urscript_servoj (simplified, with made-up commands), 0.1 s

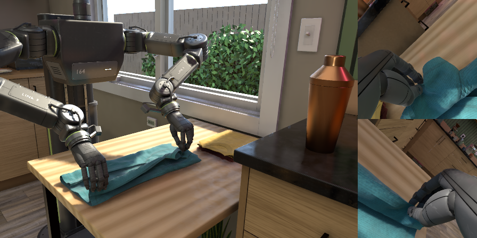R joints 78 58 -115 114 7 -54 101, 524 -241 44, 24 -1 -97, 97 -5 24, 0, tips 14 36 103, 18 49 106, 3 47 105, -11 42 103, -23 44 92. L joints 89 25 -117 105 35 -64 101, 535 46 70, 8 0 -100, -100 4 -8, 0, tips 10 -43 100, 18 -49 106, 1 -48 105, -11 -41 103, -24 -42 91. Torso joints 702. Base. Camera 1117 -579 421, -66 70 -28, 72 69 2
right: servoj([1.3625, 1.0195, -2.0106, 1.9946, 0.1146, -0.9504, 1.7605])
right: rq_move(255)
right: set_thumb([0.014, 0.036, 0.103])
right: set_index([0.018, 0.049, 0.106])
right: set_middle([0.003, 0.047, 0.105])
right: set_ring([-0.011, 0.042, 0.103])
right: set_little([-0.023, 0.044, 0.092])
left: servoj([1.5531, 0.4360, -2.0506, 1.8287, 0.6025, -1.1107, 1.7711])
left: rq_move(255)
left: set_thumb([0.010, -0.043, 0.100])
left: set_index([0.018, -0.049, 0.106])
left: set_middle([0.001, -0.048, 0.105])
left: set_ring([-0.011, -0.041, 0.103])
left: set_little([-0.024, -0.042, 0.091])
set_torso([0.702])
set_base([0.000, 0.000, 0.0000])

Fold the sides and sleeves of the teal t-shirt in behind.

right: servoj([1.3911, 1.0049, -2.0132, 1.9648, 0.1993, -0.9238, 1.7136])
right: set_thumb([0.015, 0.048, 0.098])
right: set_index([0.017, 0.038, 0.102])
right: set_middle([0.003, 0.043, 0.103])
left: servoj([1.5586, 0.4211, -2.0437, 1.7683, 0.6482, -1.0722, 1.7257])
left: set_thumb([0.017, -0.067, 0.084])
left: set_index([0.016, -0.026, 0.095])
left: set_middle([0.004, -0.036, 0.099])
